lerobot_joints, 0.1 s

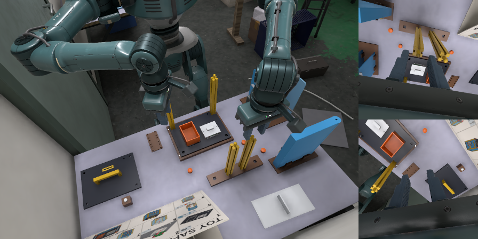R joints 91 37 -85 95 -88 96 -1, 482 -157 297, -1 1 -100, 86 -51 -1, 32. L joints 96 1 -107 40 107 -83 37, 610 52 256, 0 0 -100, 1 -100 0, 35. Torso joints 472. Base. Camera 843 -202 768, -57 13 -81, 35 93 -10
{"right_j1.pos": 91.1, "right_j2.pos": 37.4, "right_j3.pos": -84.6, "right_j4.pos": 95.2, "right_j5.pos": -88.0, "right_j6.pos": 95.8, "right_j7.pos": -1.2, "right_grip.pos": 29, "left_j1.pos": 95.7, "left_j2.pos": 1.4, "left_j3.pos": -107.0, "left_j4.pos": 40.1, "left_j5.pos": 106.6, "left_j6.pos": -83.4, "left_j7.pos": 37.3, "left_grip.pos": 31, "t1.pos": 471.7, "forward.pos": 0.0, "left.pos": 0.0, "turn_left.pos": 0.0}

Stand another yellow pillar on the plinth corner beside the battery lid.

{"right_j1.pos": 91.9, "right_j2.pos": 34.9, "right_j3.pos": -84.7, "right_j4.pos": 87.6, "right_j5.pos": -88.7, "right_j6.pos": 96.4, "right_j7.pos": 0.6, "right_grip.pos": 29, "left_j1.pos": 95.7, "left_j2.pos": 1.5, "left_j3.pos": -107.0, "left_j4.pos": 40.3, "left_j5.pos": 106.6, "left_j6.pos": -83.4, "left_j7.pos": 37.4, "left_grip.pos": 31, "t1.pos": 471.7, "forward.pos": 0.0, "left.pos": 0.0, "turn_left.pos": 0.0}
